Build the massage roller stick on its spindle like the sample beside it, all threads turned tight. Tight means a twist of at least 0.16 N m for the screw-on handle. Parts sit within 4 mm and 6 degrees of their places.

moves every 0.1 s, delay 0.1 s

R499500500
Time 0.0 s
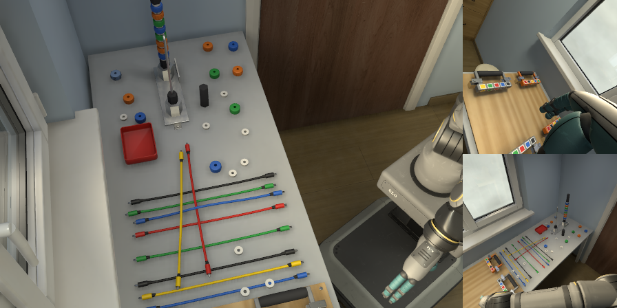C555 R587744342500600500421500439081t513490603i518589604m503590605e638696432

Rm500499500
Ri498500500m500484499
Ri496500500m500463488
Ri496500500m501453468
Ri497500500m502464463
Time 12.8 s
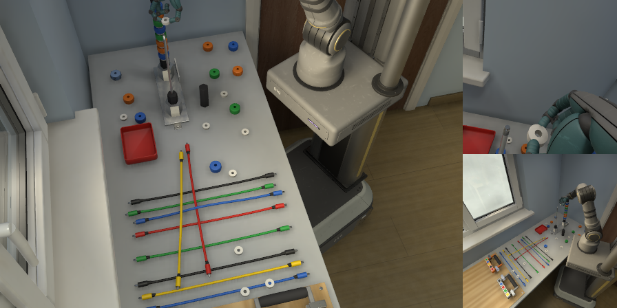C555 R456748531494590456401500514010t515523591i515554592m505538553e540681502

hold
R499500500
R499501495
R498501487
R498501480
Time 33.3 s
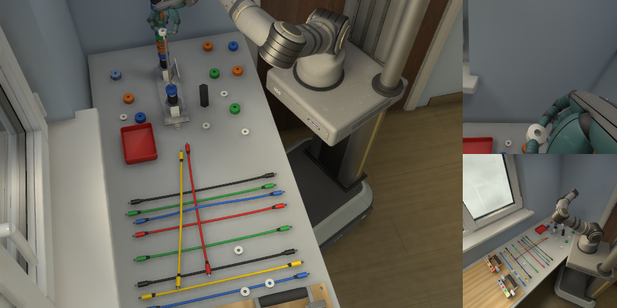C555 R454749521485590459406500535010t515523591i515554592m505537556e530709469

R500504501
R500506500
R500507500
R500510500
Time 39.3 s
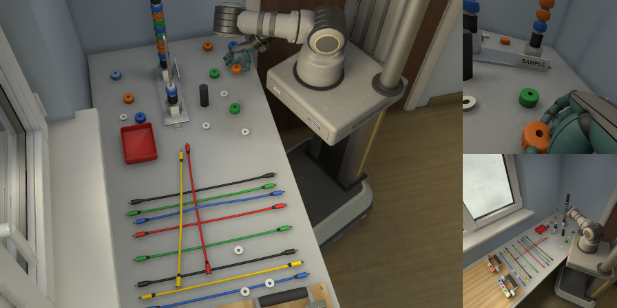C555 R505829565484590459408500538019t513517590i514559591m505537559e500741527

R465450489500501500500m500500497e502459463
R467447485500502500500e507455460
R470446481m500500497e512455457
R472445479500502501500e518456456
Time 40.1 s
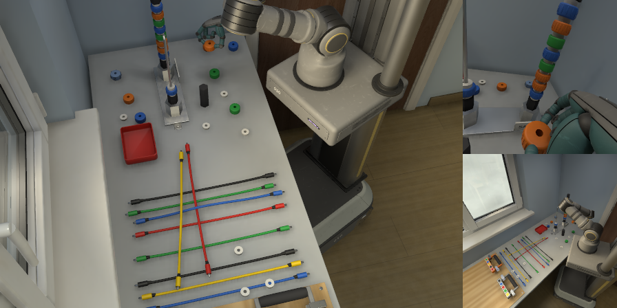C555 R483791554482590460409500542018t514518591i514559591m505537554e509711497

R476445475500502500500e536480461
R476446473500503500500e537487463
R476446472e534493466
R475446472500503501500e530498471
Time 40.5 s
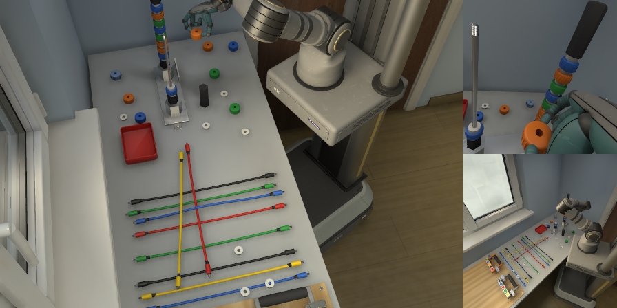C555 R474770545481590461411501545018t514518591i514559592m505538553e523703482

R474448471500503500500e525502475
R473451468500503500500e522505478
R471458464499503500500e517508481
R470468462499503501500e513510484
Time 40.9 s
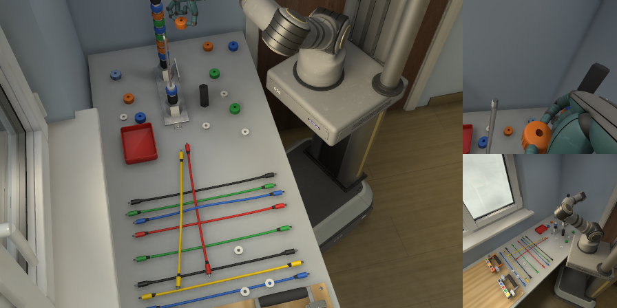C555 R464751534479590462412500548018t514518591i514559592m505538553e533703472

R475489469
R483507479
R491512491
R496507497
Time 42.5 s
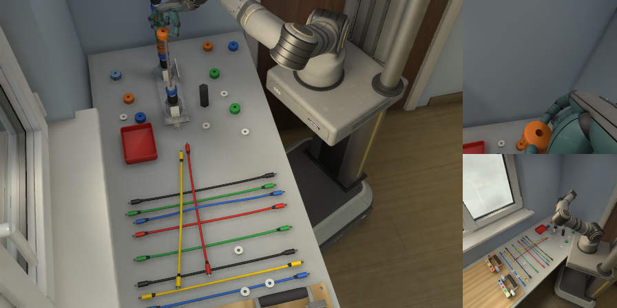C555 R454750521478590462414500551018t514518591i514559592m505538553e536708466

R499546501e491513497
R499555501e488517497
R500560500e486519498
R500562500e484522499
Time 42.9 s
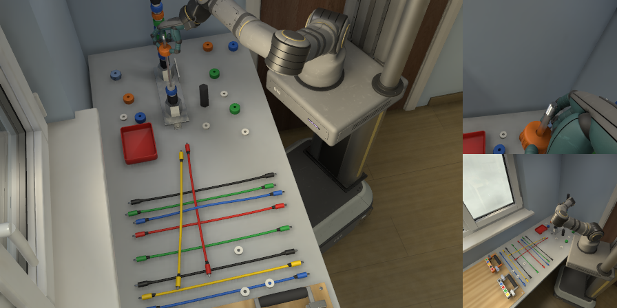C555 R454768521478590462414500550018t514518591i514559592m505538553e533712465

R501562500e483526500
R501560501e483529501
R500551501e486528500
R500540500t500503499i501495498
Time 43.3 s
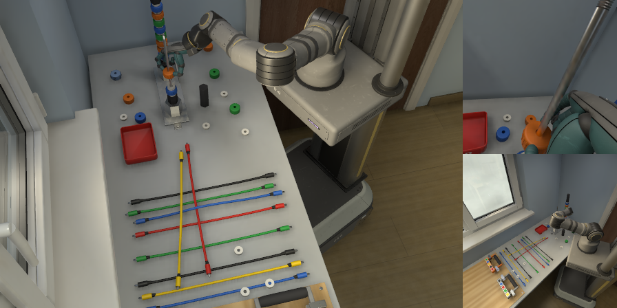C555 R454791521478590462414500551018t514518591i514559592m505538553e527721465

R500525500t500501500i500498500
R500514500t500499500i500501500
Rt500498500i500501500
Rt500498500i500502500
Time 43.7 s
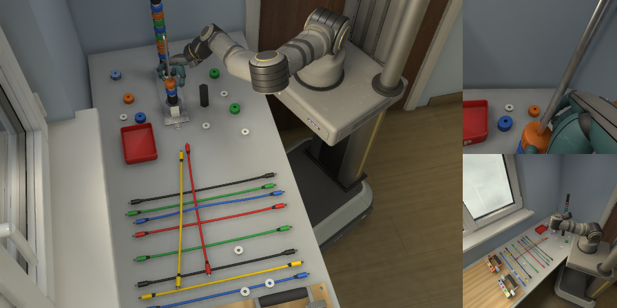C555 R454800521478590462414500551020t514517591i514561592m505538553e524728466

Rt500497500i500502500
Rt499495500i499506500m500500501
Rt499495500i499507500m500499505
Rm500498506
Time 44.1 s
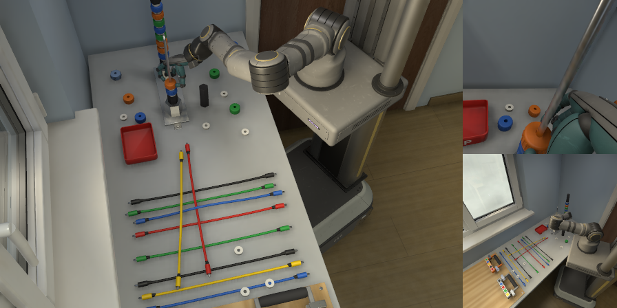C555 R454800521478590462414500551026t513512591i513565592m505538553e524728466

Rm500499506
R500500502m500500505
R505499508
R511498514501500499500
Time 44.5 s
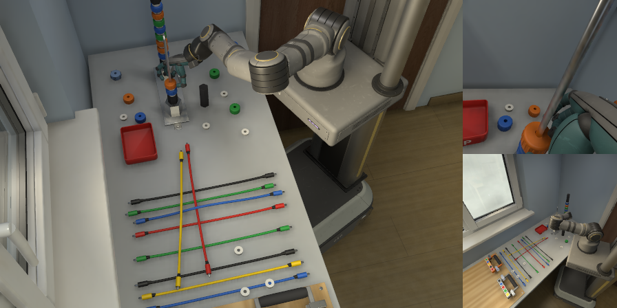C555 R454800522478590462414500551030t513510591i513569592m505536561e524728466

R520499516503501498500
R528504512507502496500t500501499i500499499m500500501
R536511499512502493500t501503499i501496499
R539518485516502490500t501505500i501495500
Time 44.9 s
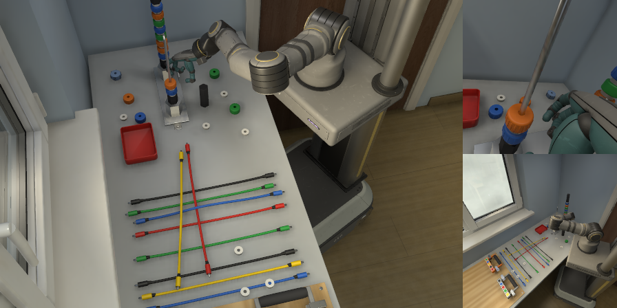C555 R463801527480592468415500552029t513511591i513568591m505536562e524728465

R536523471519499488500t500503500i500498500m500500499
R530527463520496488500t500501500i500499500m500501500
R526533462520492489500i500499500m500501500
R523538466518489491500t500502499i500496499m500500499
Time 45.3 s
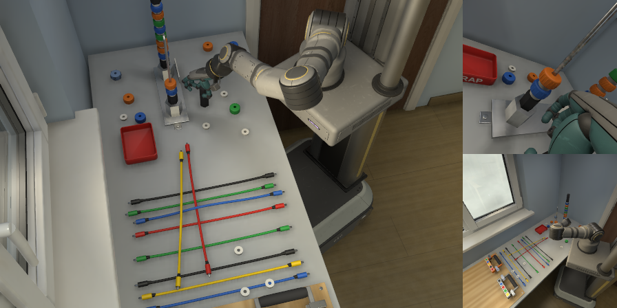C555 R476810517494599491413500550024t513514591i513565591m505537562e542730455

R518538475514489493500t500499500i500499500m500499500
R513533484509491495500t500502500i500498500
R507521492t500501501i500501501m500500501
Rt500501500
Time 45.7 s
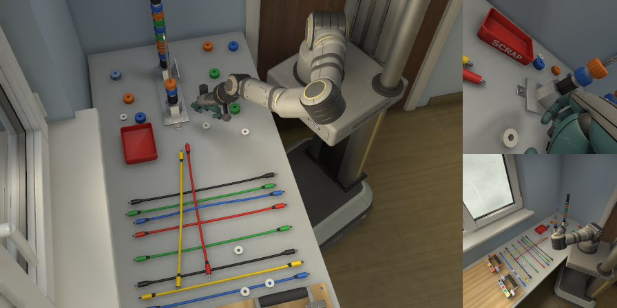C555 R483824508503600508408500538022t513515590i514562591m505536562e555737450

Ri500501500
R500500500500500499500
hold
hold
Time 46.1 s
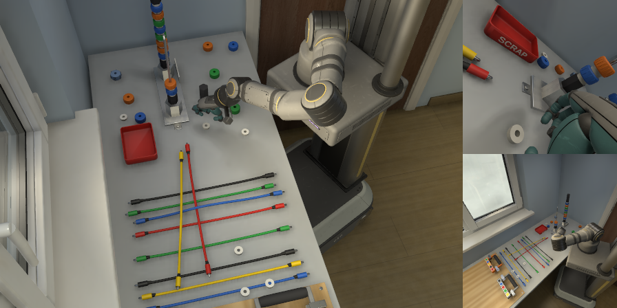C555 R484825508503600508407500538022t513516590i514563591m505537563e556738450

R496510499
R493520498
R493525498
R495522499t501503500i500497500
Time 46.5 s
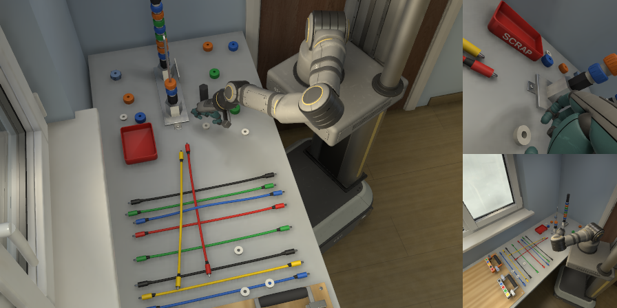C555 R482829507504600508407500538022t513516590i514563591m505537563e555741450

R498517500t501505500i500495500
R499511500
R499506500i501495500
Rt500502500i500495500
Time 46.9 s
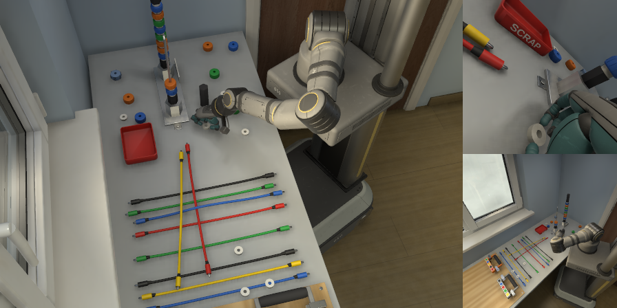C555 R481835507504600508407500538015t514520590i514559591m505537563e554747451

hold
Rt500502500i500496500
Rt500499500i500499500
R500499500t500502499i500498499m500500498
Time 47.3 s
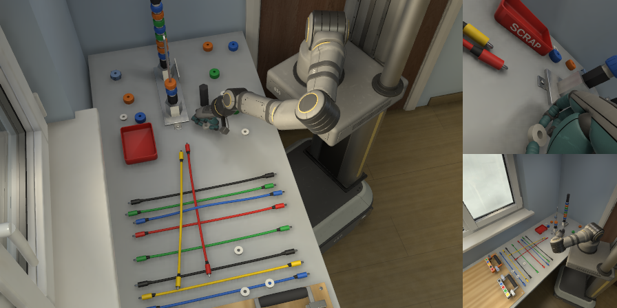C555 R481835507504600508407500538012t514521591i514555591m505537563e554747451

R499490502t501504498i501496498m500500497
R497478504
R494462508500501500500t500503499i500496499m500500497
R492450511t500501500i500497500
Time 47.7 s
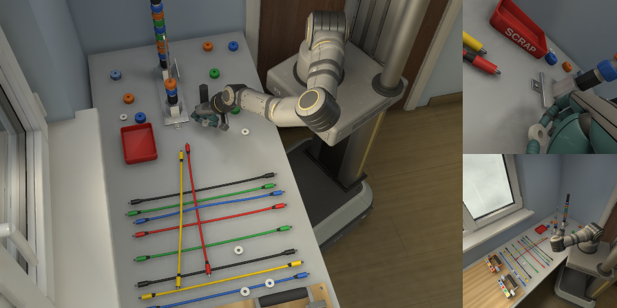C555 R481830508504600508407500538011t515522590i515555591m505537560e553745451

R491442514m500500497
R491440516501501500500
R491439516501502500500t500502499
R492440516500502500500i501496498m500500498
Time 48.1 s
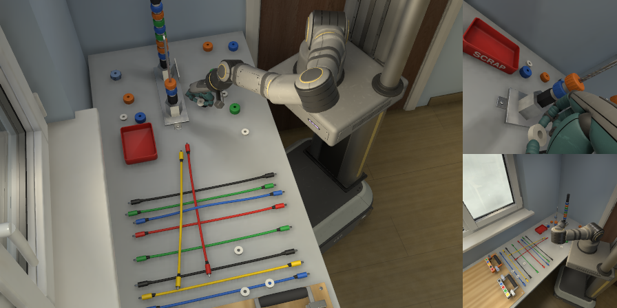C555 R478809513503600508408500539011t515522590i514555592m505537557e551728452

R492440516500502500500t500503499i501495498
R492440517500503500500m500500498e507468513
R492439516500504500500t500504499i501494498m500501498e509481507
R493439516501504500500e506492503
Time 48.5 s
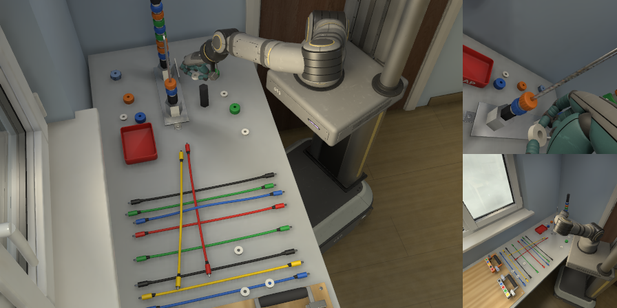C555 R475789518503600508409500541010t515523590i515555592m505537555e552711458

R492440514501504499500t500505498i501493497e502497501
R489440513501504499500m500500499e496499501
R484441511500505500500e489500503
R479443508500505500500e482499505
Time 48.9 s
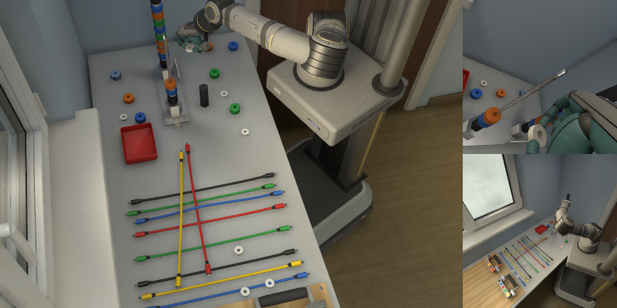C555 R471763524504600508412500547011t515523591i515554592m505538553e553709459

R469453501
R461466495500502500500
R464487492500501500500
R474505492
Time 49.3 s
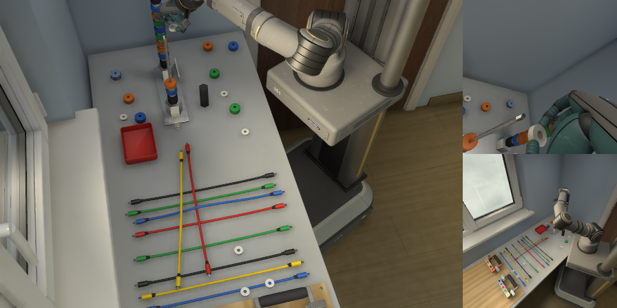C555 R460747524505600507414500551011t515523591i515554592m505538553e544708462

R487510495
Rt500503499i501495498
Rt500502499i501496498m500500501
Rm500500502
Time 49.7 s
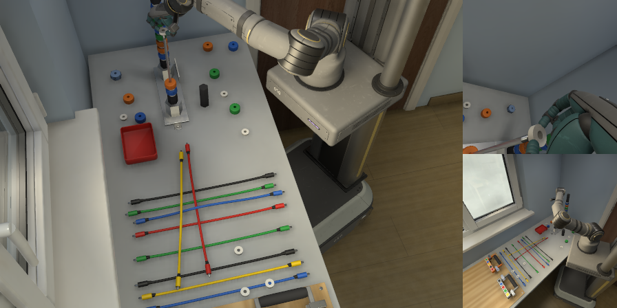C555 R455749523505600508414500551011t515523591i515554592m505538553e540709463

Rt499502499m500500503
R499500500
R499501499
R499503499
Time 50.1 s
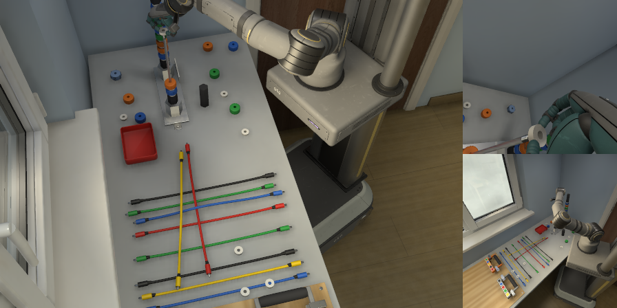C555 R455749522505600507414500551011t514523591i515555592m505537556e540709463

R499505500
R500506500
R500506501
R500507500
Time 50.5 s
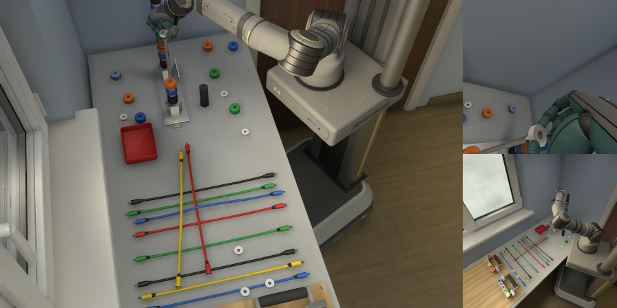C555 R455751522505600507414500551011t514523591i515555592m505538556e540710463

R499510500
R499511500499500501500
R500507501491500505500e502492504
R500503501482500511500
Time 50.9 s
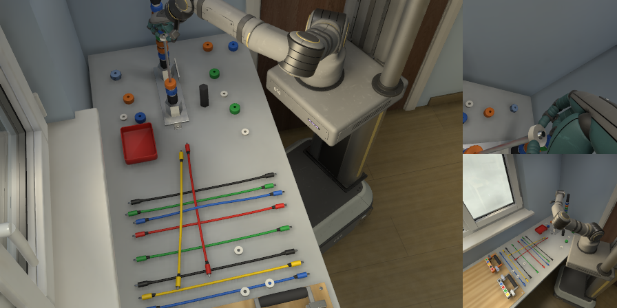C555 R455755522504600506414500551011t514523591i515555592m505538556e540710462

R500500502476500514500
R500500502474500515500
R501501501474500515500e505465529
R500501501476500514500
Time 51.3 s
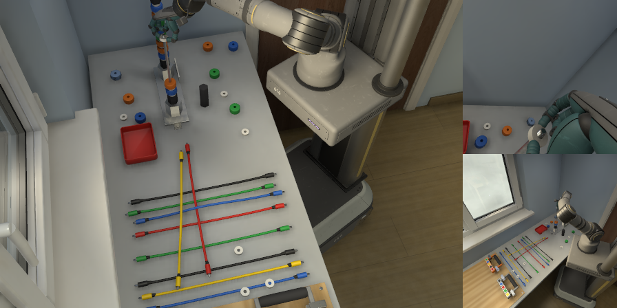C555 R454755522486596476414500551011t514523591i515555592m505538556e542700469

R500503501
R499507501496500502500
R499519499t501502499i500498500m500499501
R499534499
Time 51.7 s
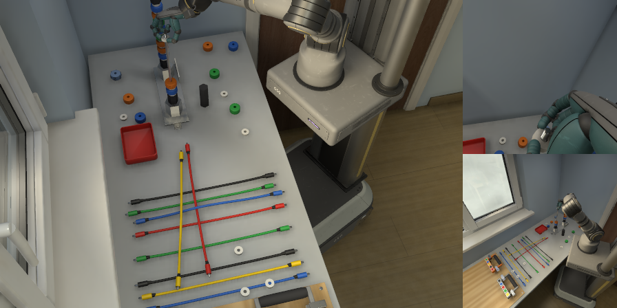C555 R454757521477589461414500551009t514523590i515552590m505537556e543692477

R500550500t501502500e480512499
R500560501e472521495
R500566501e466531493
R500566501t500502499i500497499e465537492
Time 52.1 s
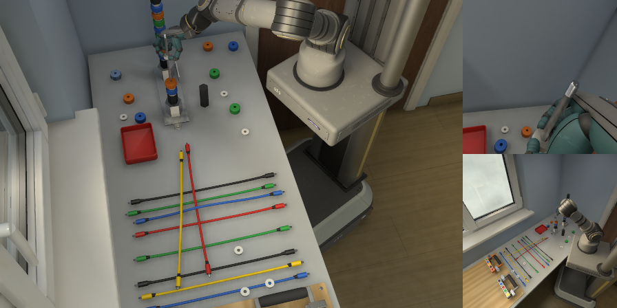C555 R454772521478590462414500551008t515524590i515552591m505537557e536697476

R500557501t500503499i501496499m500500499
R500544501i501497499
R500527501t500501500i500499500
R500514501t500499500i500501500m500500501
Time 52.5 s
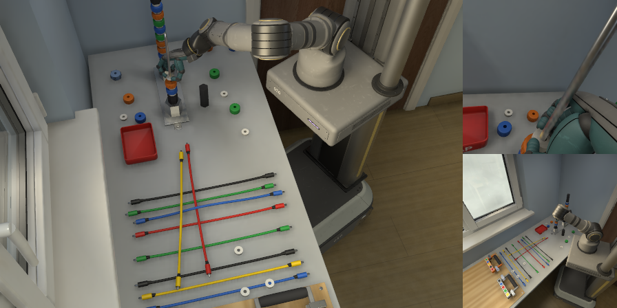C555 R454796521478590462414500551007t515524591i515552592m505537556e524710474

Rt499498500i499502500m500500501
Rt499498500i499502499
Rt499497500i500503499
Rt498494501i499507500m500500501
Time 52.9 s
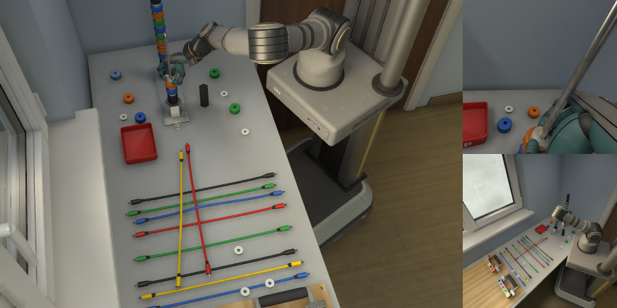C555 R454798521478590462414500551011t515522591i515554591m505537557e522712474

Rt498491500i499510500m500500503
Rt498491500i499507500m500500504
Rt498493499m500500504
Rt499499500
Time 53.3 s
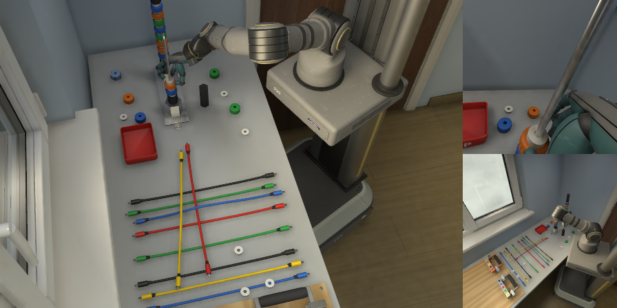C555 R454798521478590462414500551024t513513591i514563591m505536560e522712474

Rt501503500
R502499505t500498500i499505500m500500501
R508498514501501500500
R515500526501503500500
R522504538502505499500
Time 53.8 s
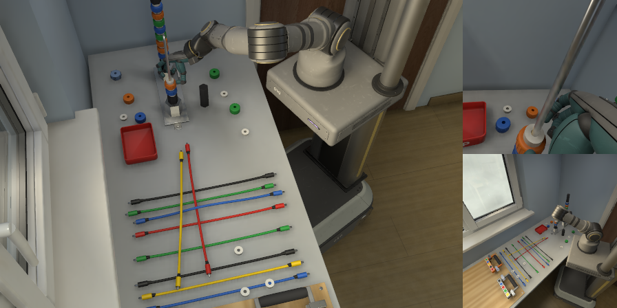C555 R455798523478590462414500551028t513511591i513567591m505536562e522712474

R527510546504508498500
R530516551505510496500
R528520554507511494500
R522521557509510493500
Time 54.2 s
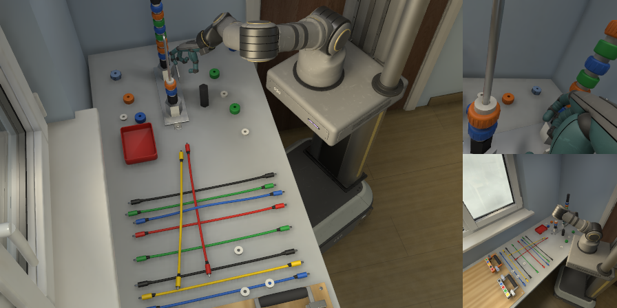C555 R465801539477592468419500559030t513510591i513568591m505536562e516716479

R518520559509509492500
R517519560508508493500
R518519560506507495500
R520519560504508496500
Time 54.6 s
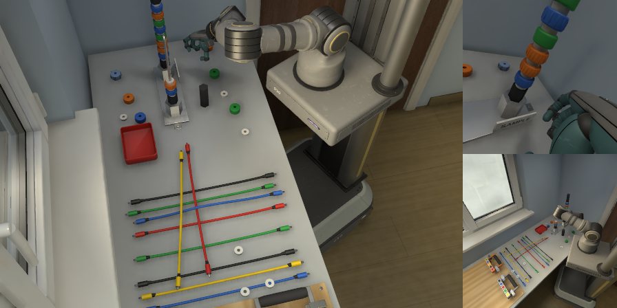C555 R473809562482596480427500568030t513510591i513568591m505536562e507725488

R520519559503508497500e483529541
R520520558503508497500
R518521552503507498500
R515521542503506498500
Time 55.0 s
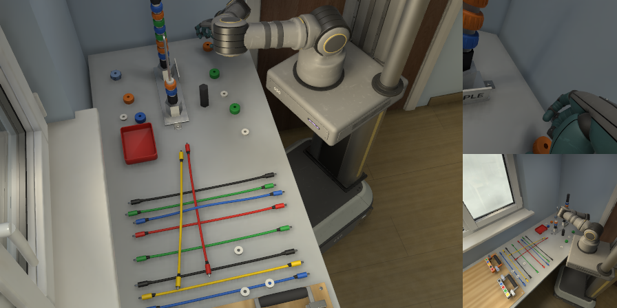C555 R481816584485598486434501575030t513510591i513568591m505536562e500735504

R510516528502504499500
R505509514501502499500
hold
hold
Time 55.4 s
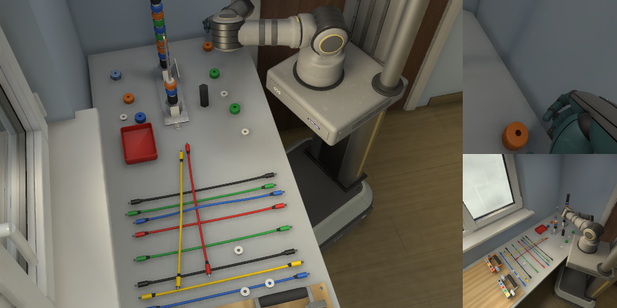C555 R485823597486598489438500579030t513510591i513568591m505536562e499741514

hold
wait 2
R499499499
hold
R500499499
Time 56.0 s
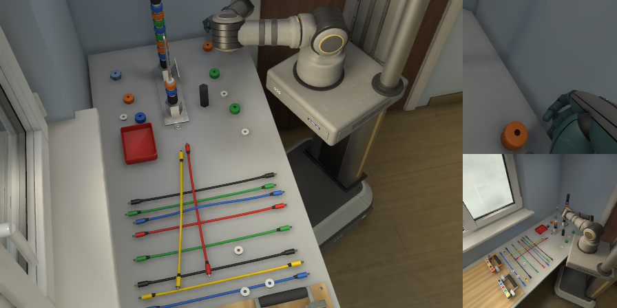C555 R485823597486598489438500579030t513510591i513568591m505536562e499742514

hold
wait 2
R493510497
R488519496
R487523496
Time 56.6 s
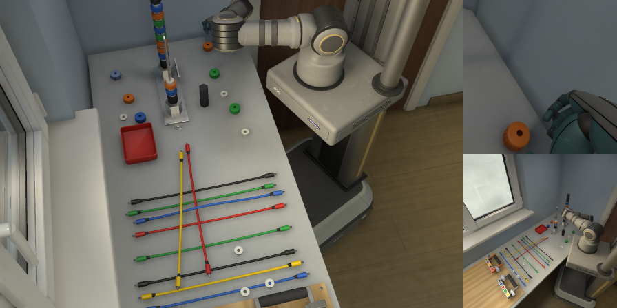C555 R484825596486598489438500579030t513510591i513568591m505536562e499742514

R490520497t500502500i500497501
R494515498t501505500i501495501
R497510499
Rt501505500i501495500
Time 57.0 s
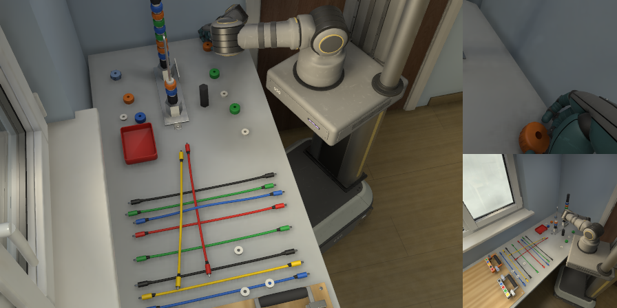C555 R480832595486598489438500579025t513513591i513565592m505536562e500746515

R500502500i500495500
Ri500495500
Ri501495500
Rt499498500i500499500
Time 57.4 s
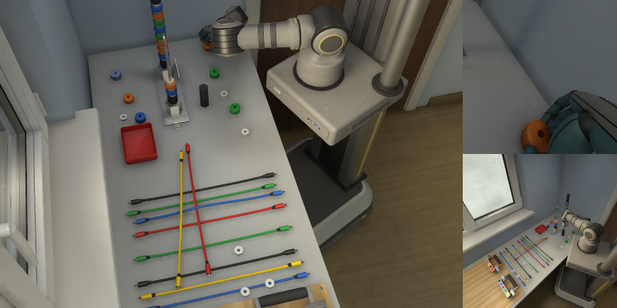C555 R480833595486598489438500579019t514516591i514559592m505536562e500747515

R499498498t499501499i500498498m500500499
R499490493t500504499i500496498m500500497
R498480486500499500500
R496467475500498500500t501506499i501494499m500500497
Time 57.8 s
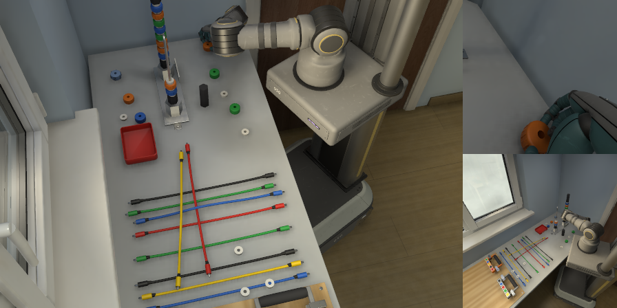C555 R480831594486598489438500579018t513517590i514558591m505536561e500746514

R494458465500497500500m500500497
R493452458500497500500
R492451455500497500500i501493498m500500497e516460455
R491450455500497500500
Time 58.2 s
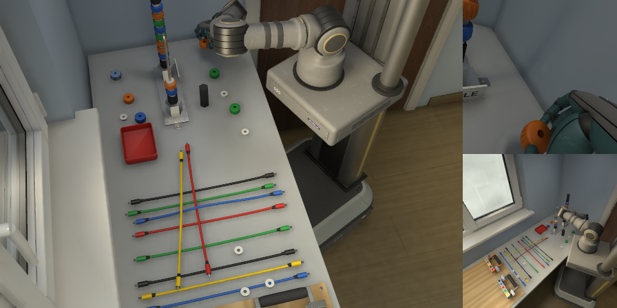C555 R478815581486598489436499577017t514518591i514558592m505537557e501734502

R491450455500497500500
R491450455499497500500m500500498
R490449456499496499500
R489448458499496499500e545460470
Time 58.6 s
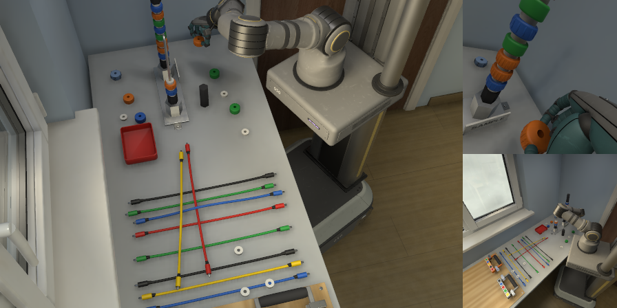C555 R474796564487598489433499574017t514518591i514558592m505537555e511718485

R487448460500496500500m500501498e547467473
R486447462500497500500e545476476
R484445464500497500500e540484478
R483444467500496500500e532494481
